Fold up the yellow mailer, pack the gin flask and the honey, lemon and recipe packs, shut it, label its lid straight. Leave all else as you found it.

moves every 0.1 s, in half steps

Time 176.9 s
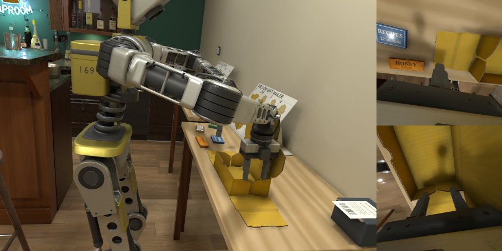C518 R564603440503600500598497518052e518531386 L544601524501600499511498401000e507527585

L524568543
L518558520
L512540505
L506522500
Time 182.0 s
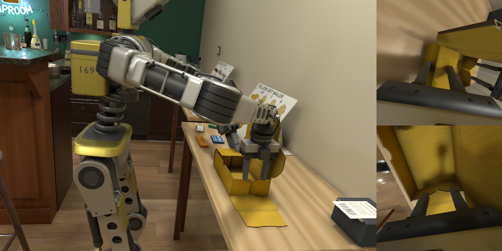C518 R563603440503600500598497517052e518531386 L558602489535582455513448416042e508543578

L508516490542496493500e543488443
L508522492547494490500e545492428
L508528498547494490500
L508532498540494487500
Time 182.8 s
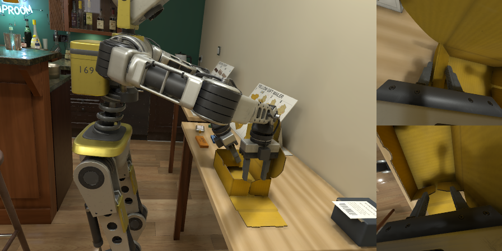C518 R563603440503600500598497517053e518531386 L559610488555584504515495401033e519544554

L501532504511502495490
L501522510506500498486
L499518513501500502490
L501516512499502502490
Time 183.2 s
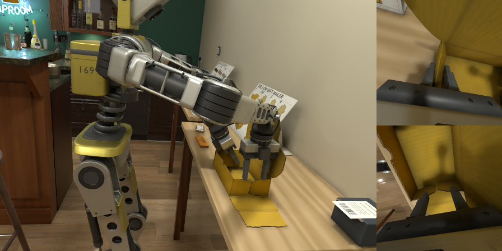C518 R563603440503600500598497517053e518531386 L559612490558581508515499401022e519545553

L501516510501502504490
L500516508501500504490
L500514506501500504490
L502512506501500504491
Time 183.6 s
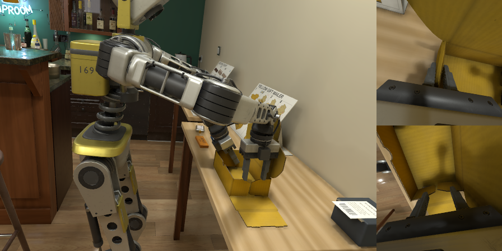C518 R563603440503600500598497517053e518531386 L559613490558581508515499401017e519546554

L502512506501500504491e502496499
L502512506501500502492
L501510504501500502492
hold
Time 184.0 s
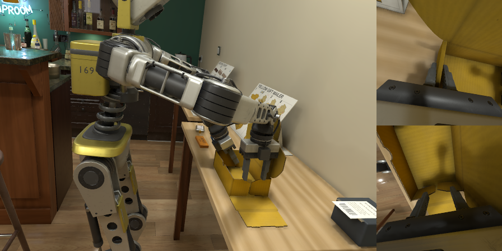C518 R563603440503600500598497517053e518531386 L559613490558581508515499401015e519545554

hold
hold
hold
hold
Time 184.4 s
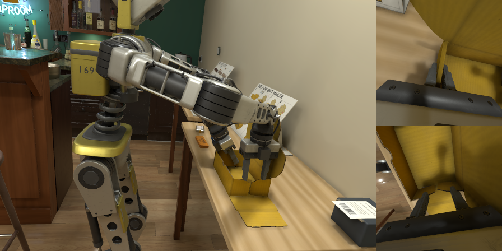C518 R563603440503600500598497517053e518531386 L559613491557582508515499401013e519545554

hold
hold
hold
hold
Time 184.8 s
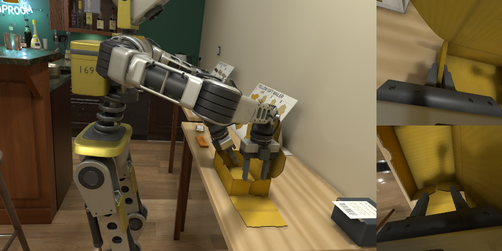C518 R563603440503600500598497517053e518531386 L559613491557582508515499401012e519545554

L502508499501500502490
hold
L502508499501500502495
L502508499501500502495
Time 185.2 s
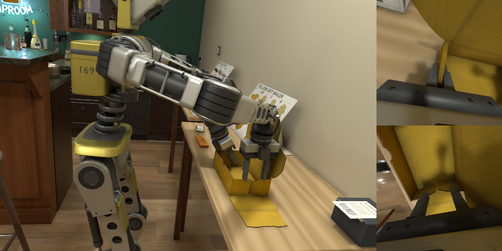C518 R563603440503600500598497517053e518531386 L559613491557582508515499401010e519545554

L501508498501500502495
hold
hold
hold
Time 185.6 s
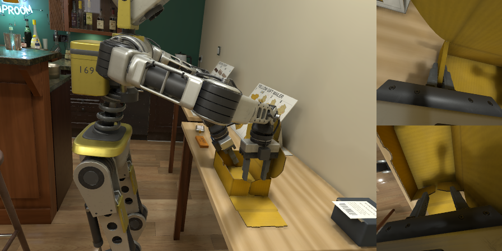C518 R563603440503600500598497517053e518531386 L559613491557582509515500401009e519545554

hold
hold
hold
hold
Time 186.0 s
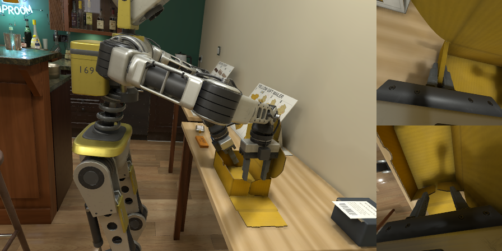C518 R563603440503600500598497517053e518531386 L559613491557582509515500401009e519545554

hold
L503502497
L503496497
hold
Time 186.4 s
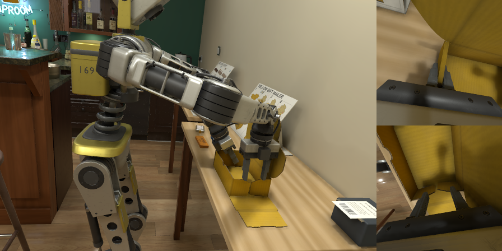C518 R563603440503600500598497517053e518531386 L559613491557582509515500401009e519545554

hold
hold
R488522493500502506500 L501510498498502501504
R487516491500506506500 L501522498
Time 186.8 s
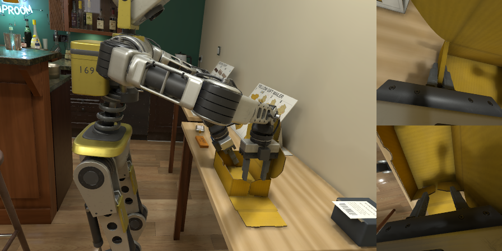C518 R563603440502600500599498517053e518531386 L559614491557582508515500401009e519545554

R489514490 L501526498
L500534500
L500540500499498504504
L500544500
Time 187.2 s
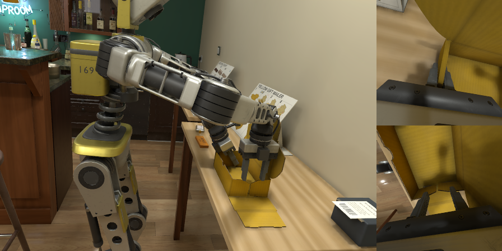C518 R562603439502600500599498515051e517531385 L559615491558581508514500401009e519546553

L500546500
L501548502
hold
L501544502
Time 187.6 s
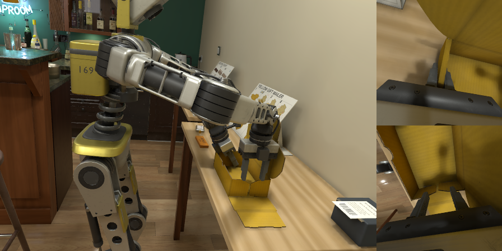C518 R562603439501600500599499514052e517531385 L559616491556583508515499401010e518547553

hold
L502542501501500498500
L502542501501500498506
L503546503
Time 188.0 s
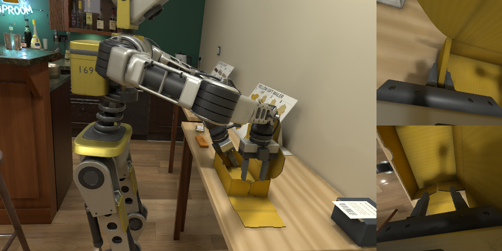C518 R562603439501600500599499514052e517531385 L559616491555583507515499401010e518547553

L501548504
hold
hold
hold
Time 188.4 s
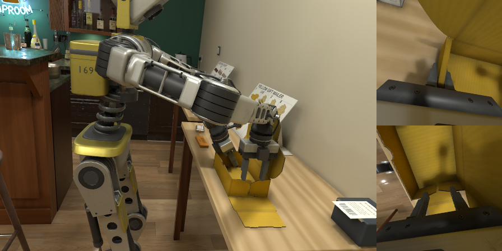C518 R562603439501600500599499514052e517531385 L559616490555583507514499401009e518547554

L504538501503502495490
L504532501503504495500e498508494
hold
L504530499
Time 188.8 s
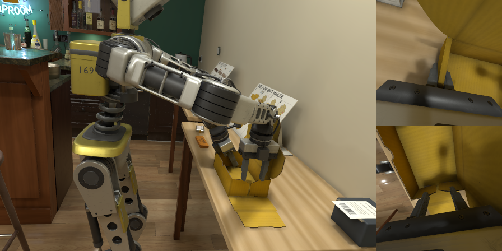C518 R562603439501600500599499514052e517531385 L559616491555583507514499401009e519546553

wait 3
L506516498
L506500498500504494513
L506490498
L504488501
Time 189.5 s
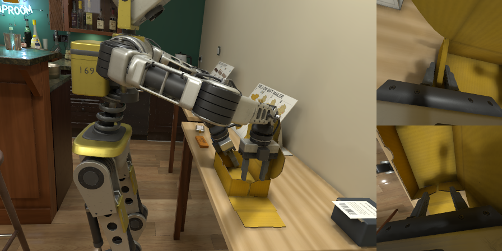C518 R562603439501600500599499514051e517531385 L559615490556583506512499401022e519546554

L503492503
L503496503
L503500503502500499500
hold
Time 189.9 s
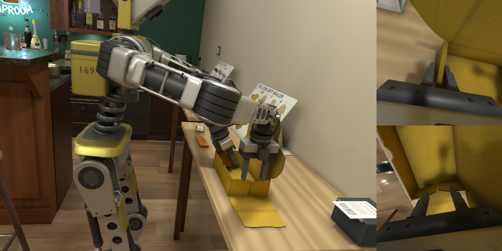C518 R562603439501600500599499515052e517531385 L559614490557582507512500401022e519545554

hold
L500502500
L502502499502500499504
L507502502514500498500
L512500505528500495494
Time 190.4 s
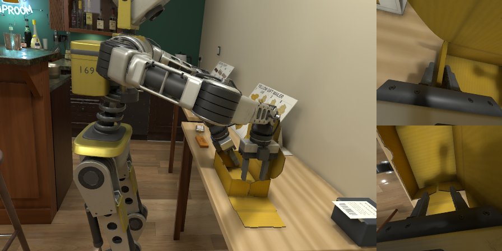C518 R562603439501600500599499515052e517531385 L560614491557581510512503401026e519545553

L510498508532500496500e512492453
L508496506528500497494e512488458
L505498505518500497500
L502502501508500498494
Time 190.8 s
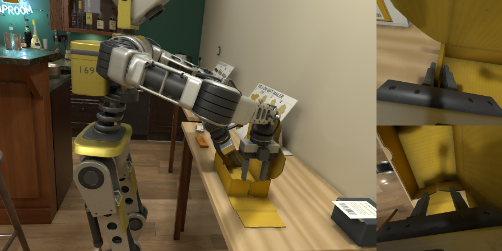C518 R562603439501600500599499514052e517531385 L561613492560576524512521403019e521543545

L502504501
L502504501502498499494
L502510501
L502518501
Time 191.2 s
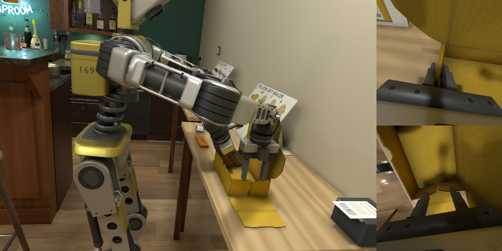C518 R562603439501600500599499514051e517531385 L561613492560576523512520403018e521544545

R498514499 L502524501
L502530501
L501536502
L501542502
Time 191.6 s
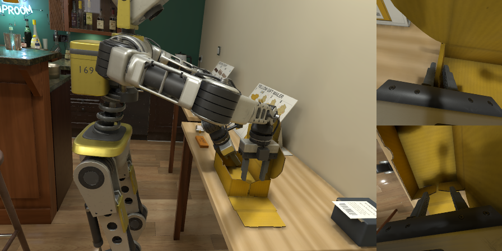C518 R562603439501600500599499514051e517531385 L561614492561576523512520403019e521544545

L501546502
L501546504506500500504
hold
L501544502
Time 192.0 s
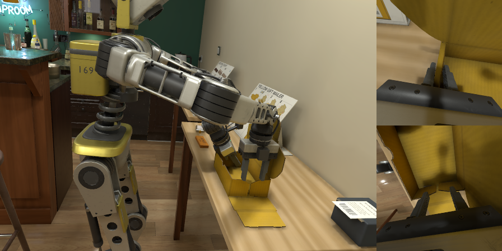C518 R562603439501600500599499514051e517531385 L561615492560577523512520403020e521545545

hold
hold
hold
hold
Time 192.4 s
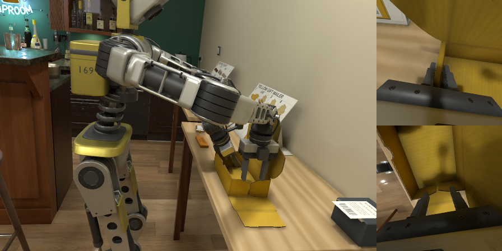C518 R562603439501600500599499514051e517531385 L561615492560577524512520403020e521545545

R485492483 L502526499492500500490
R475472467501502504460 L499514496480498503500
R481460443501520502460 L495512495476498502491
R489464428500540500460 L490512492474500503492e490504534
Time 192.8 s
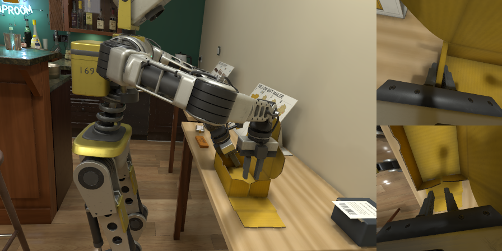C518 R558598432500600500600500509012e513529378 L561615491557581513513507401012e520546551

R498482428500556500500 L490512494484500502494
R506498438500566500500 L493512498496500501495
R510506446501570502500e483494482 L496512499500500500495
R511506447500570500500 L496510499500500500495
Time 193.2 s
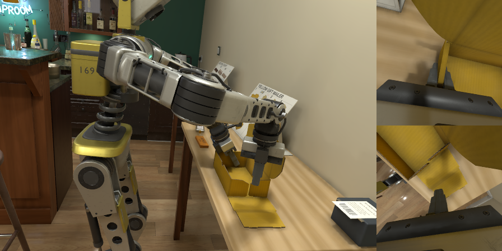C518 R559596418500600500593500463000e506527371 L560615490557582507513500401009e519545554

R510506450498572501500
R510508452500572500500
R511512454500572500500
R512518451500570500500
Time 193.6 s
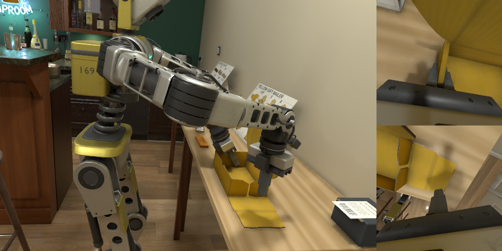C518 R561598408500600500561500421000e503527368 L560615490557582507513500401009e519545554

R515530455500570500500
R516540459500566500500e501510502
R517550469498550501500
R518554481500530500500
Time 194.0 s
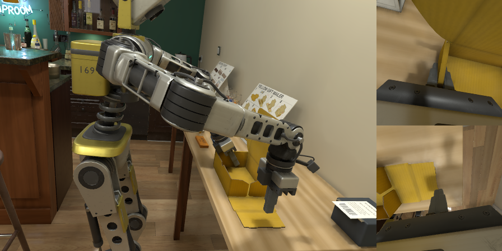C518 R564605399499600500519500402000e503530368 L560615490557582507513500401009e519545553

R514548490500514500500
R509534494
R505518497
hold
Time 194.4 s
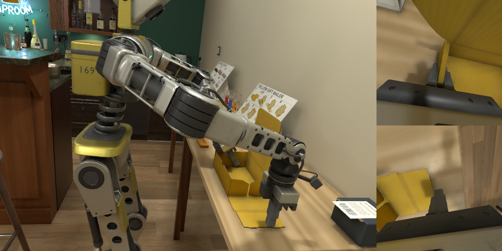C518 R566613397499600500512500401000e504533370 L560615490557582507513500401009e519545553

hold
hold
hold
R498518501
R496534501
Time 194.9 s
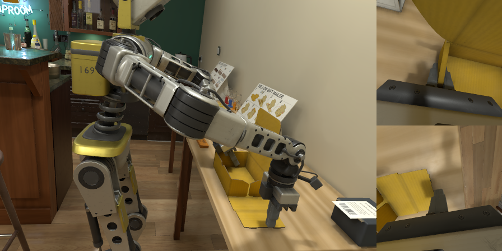C518 R566614397500600500512500401000e504534371 L560615490557582507513500401009e519545553

R497534503
R498522507
R499512511
R499502511
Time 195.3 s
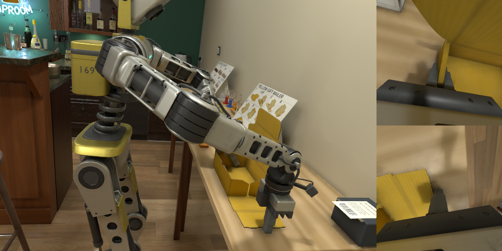C518 R565619398500600499512499401000e505536372 L560615490557582507513500401009e519545553

R499492513
R500478508502500499500
R501466510513500501500
R498460517525500502500
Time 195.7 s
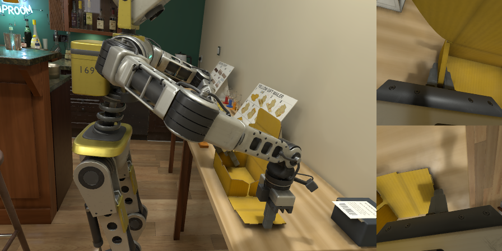C518 R565615400499600502512503401000e504535371 L560615490557582507513500401009e519545553

R496460526532500504500
R497462534536500505500
R495468545541500506500e492498492
R495478551543500505500
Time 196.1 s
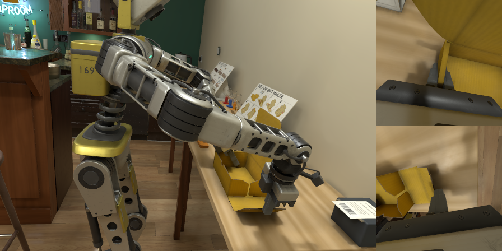C518 R564607405497596527512527404000e501534368 L560615490557582507513500401009e519545553

R498502548535500501500
R501524537526502497514
R504526524517504493500
R506516515511504493531
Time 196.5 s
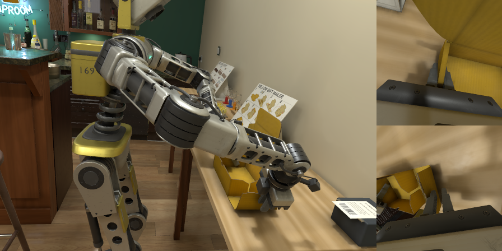C518 R564610413498589546511546412013e500538368 L560615490557582507513500401009e519546554

R507496513508506492500
R507482513508506492530
R507478517512506491500
R507482525516506492506
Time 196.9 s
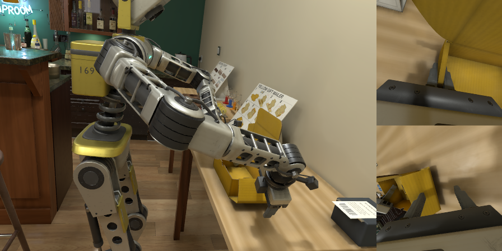C518 R565607416505585552511551415071e497538366 L560615491557582508514500401009e519546553

R504484538519508493500
R499488550519508493495
R497494552517506495500
R497498550516504498484
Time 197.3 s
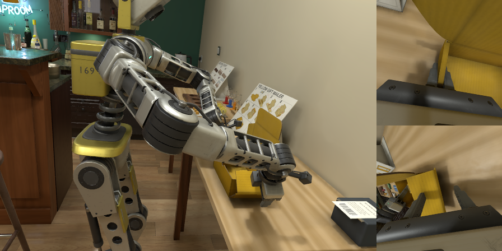C518 R565605424512578561510560421071e495540365 L560615491557582508514500401009e519546553

R496496549510502497500
R495494543501502498490e507492502
R496492538493502496500
R497494534488504495493
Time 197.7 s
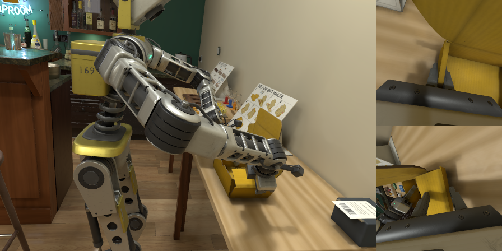C518 R564603433514575565510564424049e496539366 L560615491557582508514500401009e519545553

R498498532484504494500
R499504527483504492500
R500504516
hold
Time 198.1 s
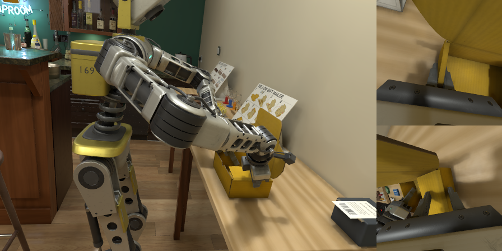C518 R564602440521580556511555417042e498537367 L560615491557582508514500401009e519546553

hold
R503510503479502491500
R504516507458504480500
R506520509455506477500
